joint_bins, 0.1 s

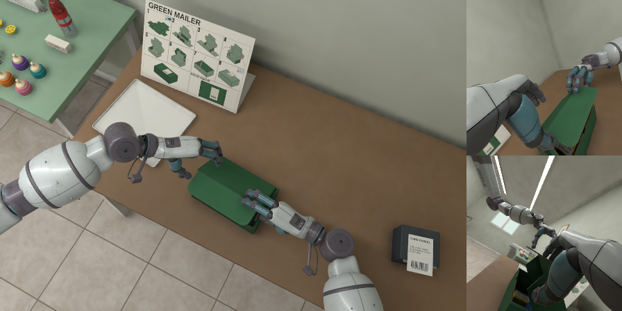R joints 38 38 -44 86 140 -49 -95, 643 -49 161, 16 77 -61, 12 60 79, 81, tips 21 8 153, 30 109 154, 6 109 154. L joints 52 51 -51 100 92 -43 -19, 683 139 229, 3 -40 -92, -64 70 -32, 80, tips 21 -7 153, 30 -108 154, 6 -108 154. Torso joints 561. Base. Camera 339 -93 1260, 37 14 -92, 37 -93 0

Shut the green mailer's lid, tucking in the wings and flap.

128 128 128 128 128 128 128 171 128 128 128 128 127 128 128 128 128 134 125 122 135 98 115 167 172 128 128 128 128 128 128 128 128 128 128 128 128 128
